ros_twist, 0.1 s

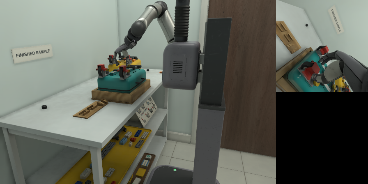R 345 15 968, 2 -21 -98, 100 -1 2, 39, tips 13 13 105, 19 65 105, 5 65 105, -8 34 55. Base. Camera -89 971 1153, 33 -89 -31, -94 -34 -1

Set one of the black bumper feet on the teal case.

twist: {linear: {x: -0.002, y: 0.001, z: 0.039}, angular: {x: 0.00, y: 0.00, z: 0.00}}
gripper: {position: 0.040}
thumb: {thumb_x: 0.000, thumb_y: 0.000, thumb_z: 0.000}
index: {index_x: 0.000, index_y: 0.000, index_z: 0.000}
middle: {middle_x: 0.000, middle_y: 0.000, middle_z: 0.000}
ring: {ring_x: 0.000, ring_y: 0.000, ring_z: 0.000}
cmd_vel: {linear: {x: 0.000, y: 0.000}, angular: {z: 0.00}}
